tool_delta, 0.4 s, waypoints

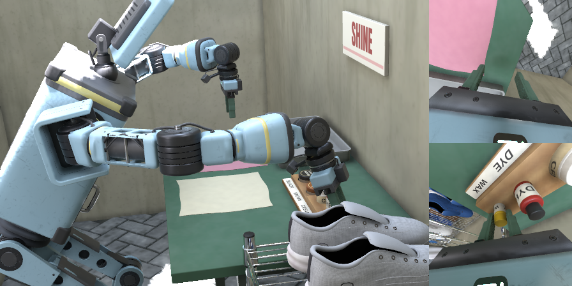R 252 636 1263, 32 94 -13, 39 0 92, 25. L 11 592 2025, 0 100 -1, -12 1 99, 66. Base. Camera 694, -3 33 94, 100 8 0

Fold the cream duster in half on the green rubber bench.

R500500500500500500511 L500500500
